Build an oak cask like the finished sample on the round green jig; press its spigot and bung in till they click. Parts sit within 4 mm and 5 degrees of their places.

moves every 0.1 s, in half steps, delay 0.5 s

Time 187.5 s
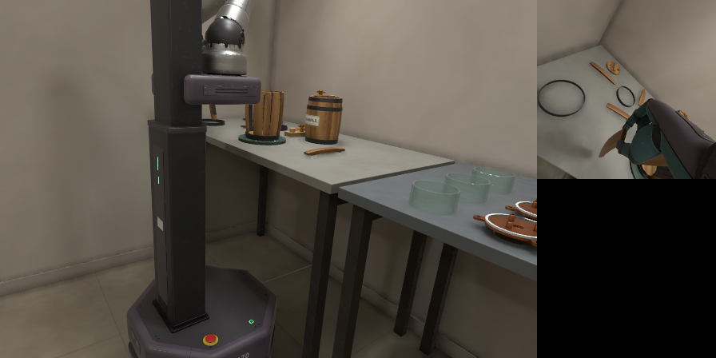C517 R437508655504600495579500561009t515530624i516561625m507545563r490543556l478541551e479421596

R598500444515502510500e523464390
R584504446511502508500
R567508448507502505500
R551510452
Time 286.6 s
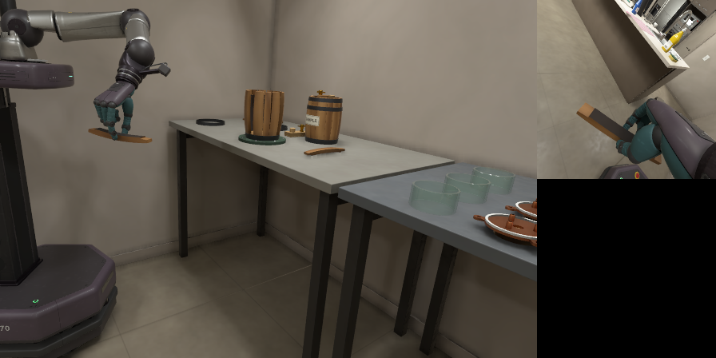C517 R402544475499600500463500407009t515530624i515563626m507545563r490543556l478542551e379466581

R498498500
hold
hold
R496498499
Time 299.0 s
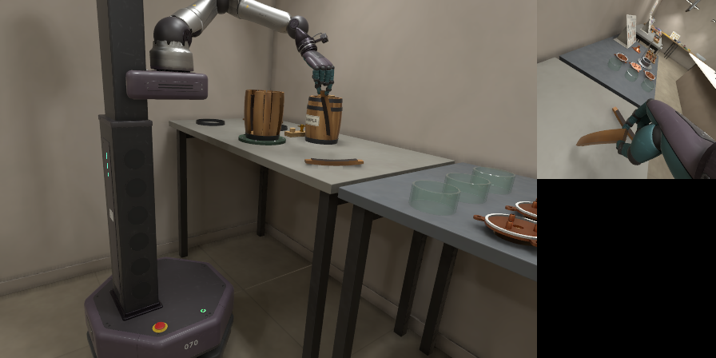C517 R547511557511599508558500419009t515529624i516562625m507545563r490541557l478541552e448435615

hold
R501500496
hold
hold
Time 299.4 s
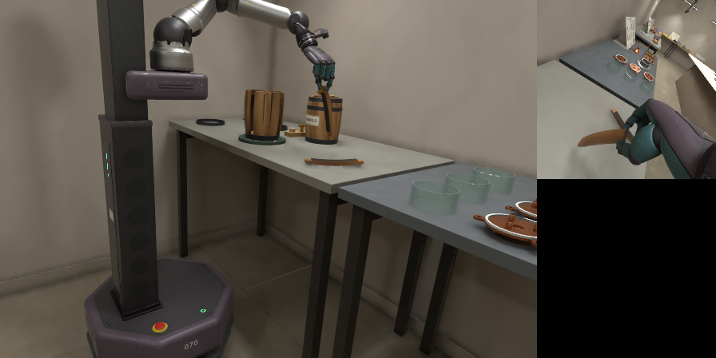C517 R547508557511599508558500419009t515529624i516562625m507545563r490542556l478542551e448434614

hold
R488500500498486500500t502515496i502485495r500501500
R475500505498468502500t502520494i503481493
R459498509496448503500t502521493i503480492
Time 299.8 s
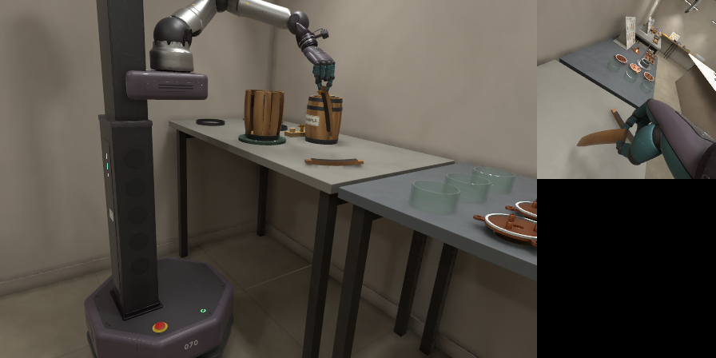C517 R547509557511599508558500419009t515529624i516562625m507545563r490542556l478542551e448434614

R446496513493432505500
R437498516491420507500i503479492
R433500517489416505500t502517495i503482494
R433500517490416503500t502515496i503484495
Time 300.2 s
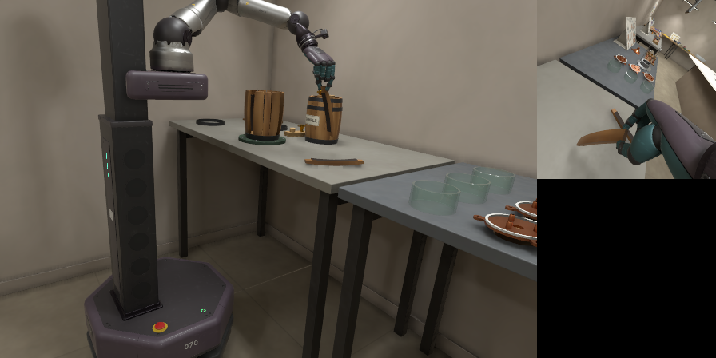C517 R547509557511599508560500420009t515529624i516562625m507545563r490542556l478542551e448433614

R435498518490418501500t501509498i502491497m500501499r499500499
R446496515490430499500
R458494513492444497500t501511497i501489497
R464494511494454499500t501510498i501491498
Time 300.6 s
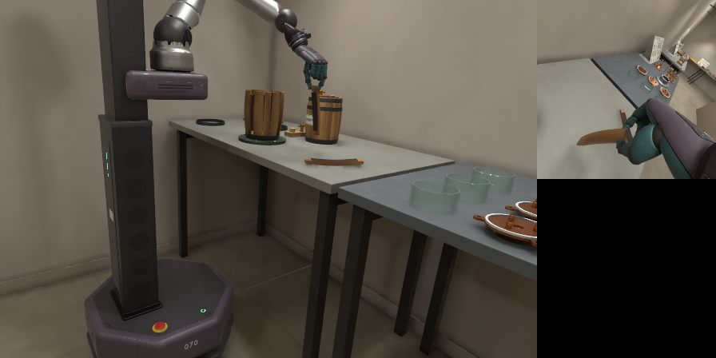C517 R538509560504600507586500448008t515530624i515562625m507545563r490543556l478542551e441412598

R466496512496460499500
R466498510496460499500
R466498510496460497500i501490497
R469496508496460497500t501510497i501488496
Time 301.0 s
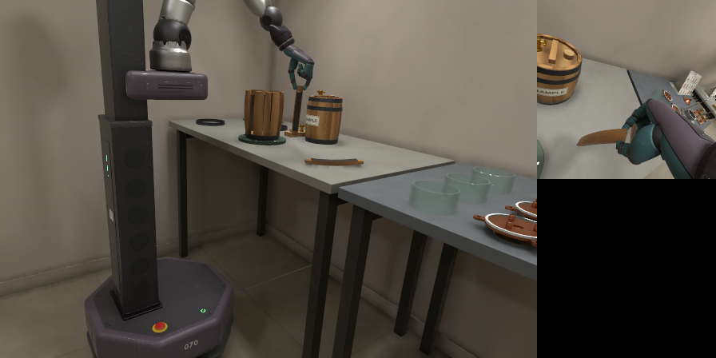C517 R526509563501600502600499496010t515529624i516562625m507545562r490543556l478542551e437394565

R466496510496460497500t501509498i501489497
R464498509494456497500i502490497
R452500514493442495500t501510497
R441500516493426493500
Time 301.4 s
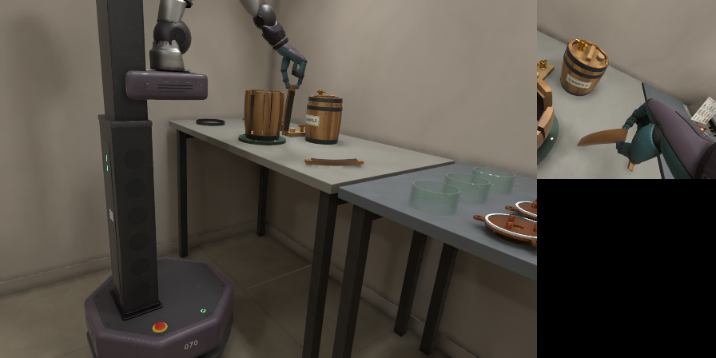C517 R520509565502600498597499522010t515529624i516562626m507546562r489543556l478542551e435391550

R433498517493416491500
R429498517495414489500t501511497i501489497
R427500517495414489500t501513497i501487496
R427500517497412490500t502515496i502485495
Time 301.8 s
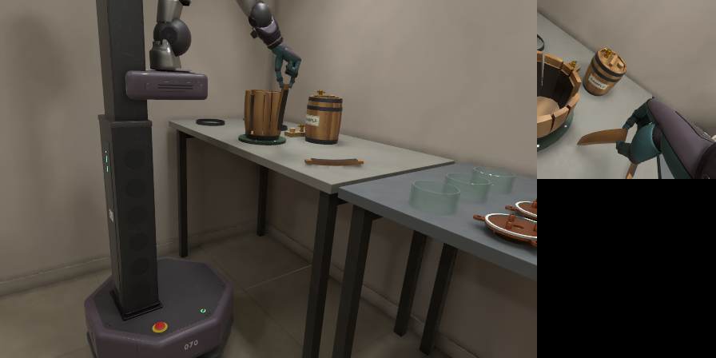C517 R514508567504600496589498546010t515529624i515562626m507546562r489543556l478542551e432391544

R429500517497412490500t502517495i503483494
R429500515500412488500t502519494i503481493
R431500517502414488500t502521493i504479492
R435500520503416490500
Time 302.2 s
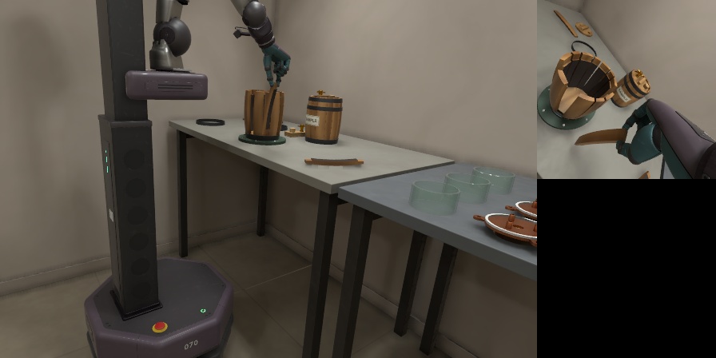C517 R504508570512599495557497582010t515529624i516562626m507546562r489543556l478542551e428390543

R444502525503420492500
R456502528503424492500
R465500534505432493500
R475500537505440495500
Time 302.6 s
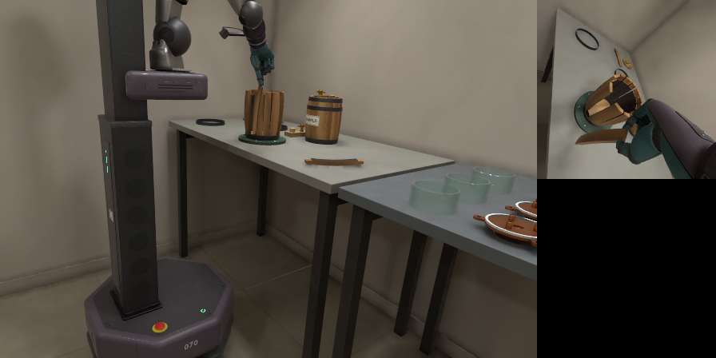C517 R491508574521598502506497600009t516529624i515562625m507546562r489543556l478542551e427390543

R486504543504450497500
R502508545504460497500
R514512544504474499500t502514496i501485495
R521512539t502509498i500490497
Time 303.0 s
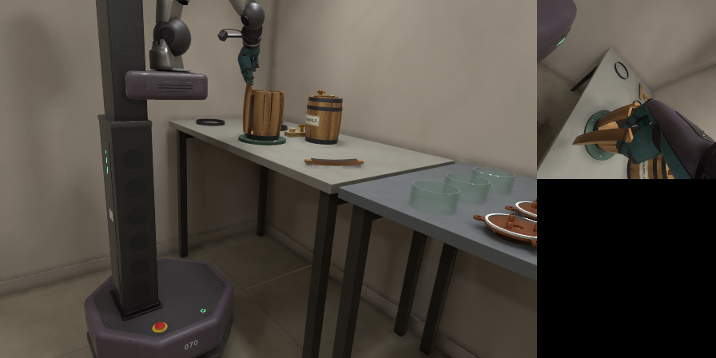C517 R481508579523596515457496590009t515530624i517562626m507546562r489543556l478542551e430390543

R522510529500496500500
R517508520t501509498
hold
hold
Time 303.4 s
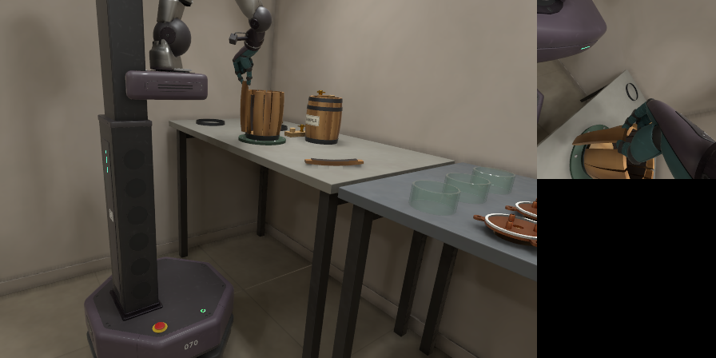C517 R478509587519595525430496571009t515530624i517562626m507546562r489543556l478542551e437391543

hold
hold
hold
R500496500498496498500
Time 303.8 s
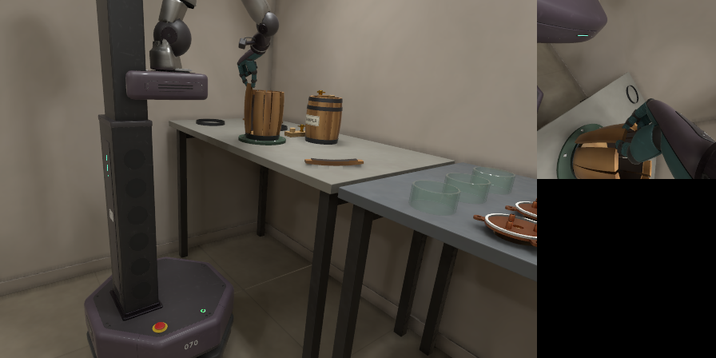C517 R482511593518595526426496567010t516529624i516562626m507546562r489543556l478542551e445393544

R502492502499492496500
R509492509496494497500
R514496516496498501500
R518502518496500503500
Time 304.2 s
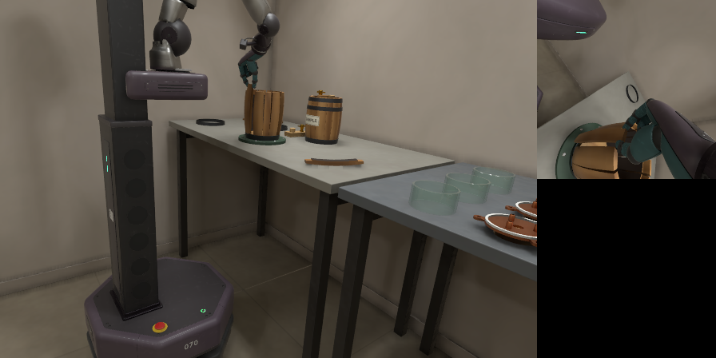C517 R482511594518595526426496567010t516529624i516562626m507546562r489543556l478542551e446393545

R516504518496500503500
R512504514496500503500
R509504511
R505504505498500502500
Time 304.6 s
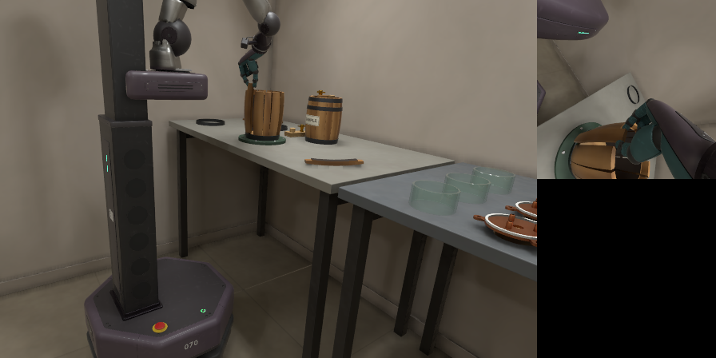C517 R483510595519595526424498564010t516529624i516562626m507546562r489543556l478542551e445393545

Rt499510497i501491497
hold
hold
hold
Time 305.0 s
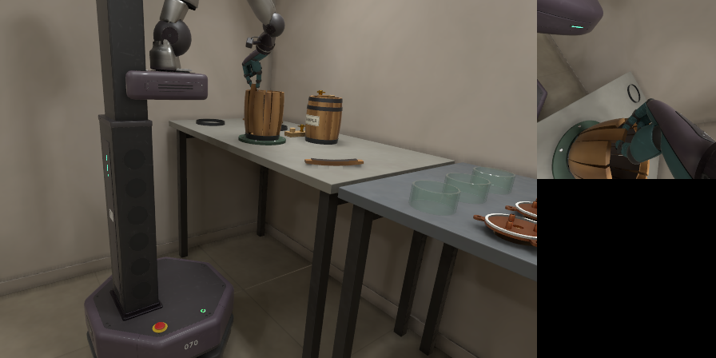C517 R486511598516596523424498564010t516529624i516562626m507546562r489543556l478542551e449395546

hold
hold
R498496500
hold
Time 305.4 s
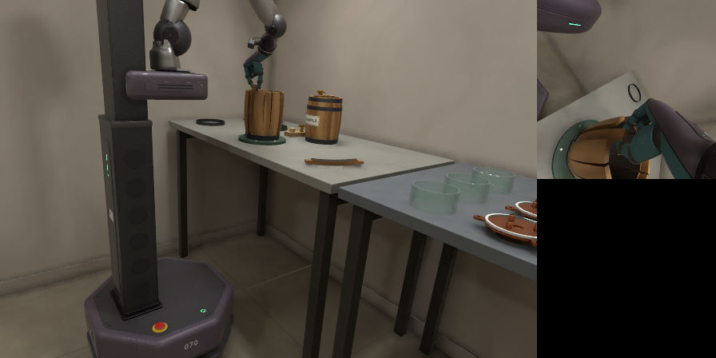C517 R487512599516596522423498564010t515529624i515562625m507546562r489543556l478542551e451395547

hold
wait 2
R499500496500502500500
R499504496500504500500
R499506496
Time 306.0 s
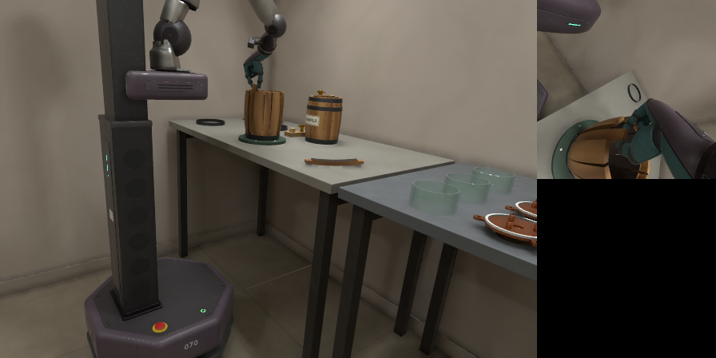C517 R487512599516596522424498564010t515529624i515562625m507546562r489543556l478542551e451395547

R498510498
R500512500500500502500
R500512500
R500508500
hold
